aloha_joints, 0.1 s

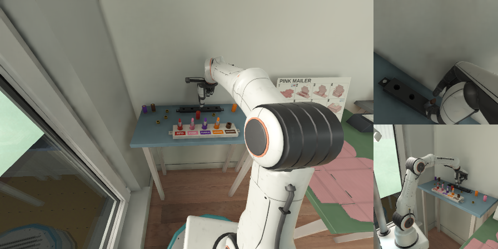R joints -13 16 86 -15 46 -7, 728 173 64, 4 1 -100, 98 18 4, 16, tips 22 41 177, 22 94 178, 9 62 105, -14 57 94, -30 56 84. Torso joints 292. Base. Camera 24 168 515, 73 10 -67, 13 -99 0
[-0.231, 0.274, 1.495, -0.257, 0.797, -0.125, 0.12, 0.022, 0.041, 0.177, 0.022, 0.094, 0.178, 0.009, 0.062, 0.105, -0.014, 0.057, 0.094, -0.030, 0.056, 0.084, 0.292, 0.000, 0.000, 0.000]

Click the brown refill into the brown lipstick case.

[-0.231, 0.277, 1.519, -0.249, 0.764, -0.114, 0.06, 0.022, 0.046, 0.177, 0.022, 0.088, 0.178, 0.009, 0.062, 0.105, -0.014, 0.057, 0.093, -0.030, 0.056, 0.085, 0.292, 0.000, 0.000, 0.000]
